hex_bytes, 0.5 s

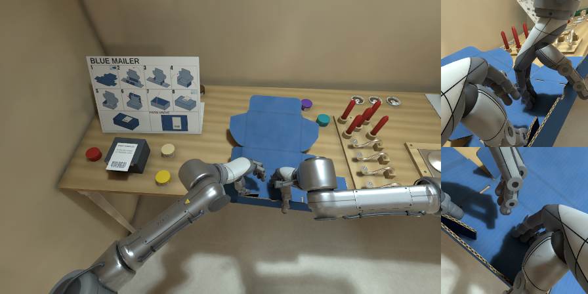R 182 707 313, -11 95 -29, -7 28 96, 95, tips 10 -5 133, 25 106 135, 7 107 135, -11 107 131. L 101 669 336, 43 90 -5, -67 28 -69, 46, tips 14 -21 134, 25 -83 135, 7 -83 135, -11 -84 131. Base. Camera 743, -1 81 59, 100 1 0

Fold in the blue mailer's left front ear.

80080080080080080011C8008008008008008008008008008008008005A3A2D565B1061C5575CA7F58717FF8007AF8008007AE8008007AF800800800800
